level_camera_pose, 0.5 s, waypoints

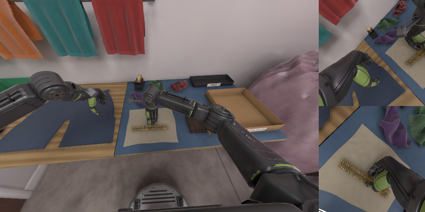R -59 541 370, 2 86 -50, -13 50 85, 22, tips 15 22 125, 21 58 126, 4 59 125, -13 56 122, -28 56 109. L -280 375 350, 0 100 -1, -13 -1 -99, 52, tips 15 -13 124, 21 -80 125, 4 -80 125, -12 -81 122, -27 -83 109. Base. Head -3 46. Camera 1344, 0 72 69, 100 0 0
R485635342502586450487550585022t500500500i500500500m500500500r500500500l500500500 L430594337500600499487499401052t500500500i500500500m500500500r500500500l500500500 B500500500 E500500

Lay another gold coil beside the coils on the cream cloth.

R486628343503587450485549586024t500505500i500509500m500507501r500511499l500513500 Li500499500
